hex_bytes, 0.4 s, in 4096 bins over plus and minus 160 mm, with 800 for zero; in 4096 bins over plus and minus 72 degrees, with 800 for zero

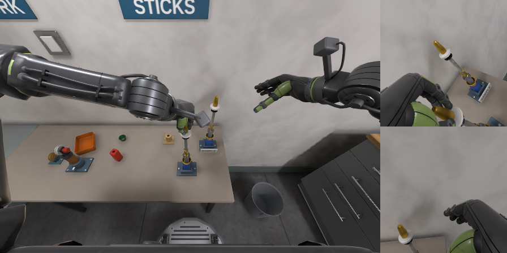R 220 270 360, -63 74 23, 34 0 94, 96, tips 15 -12 123, 21 106 124, 4 106 125, -13 107 122, -28 104 102. L -16 349 297, 1 100 3, -43 3 -90, 12, tips 16 -32 124, 24 -59 125, 6 -59 125, -10 -42 58, -22 -41 52. Base. Head 0 49. Camera 674, 0 75 66, 100 0 0

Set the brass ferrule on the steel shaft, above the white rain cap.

7FC8017FE8008008000008008008008008008008008008008008008008008008007F47F37F37FF7F8BC9FFF800800800800800800800800800800800800800800800800800800800800
